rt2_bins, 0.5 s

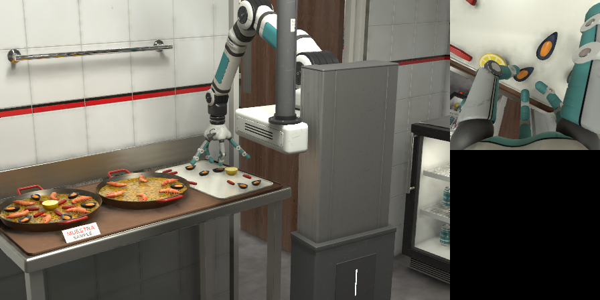R 641 18 54, 0 0 -100, 99 -15 0, 42, tips 0 -29 147, 113 -37 129, 17 23 147, -16 23 147, -112 -36 130. Base. Camera -1373 1090 705, 85 -46 -26, -48 -88 0

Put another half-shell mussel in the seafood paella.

0 128 128 105 128 128 130 208 128 133 128 128 128 128 125 123 128 131 124 128 128 128 128 128 128 128
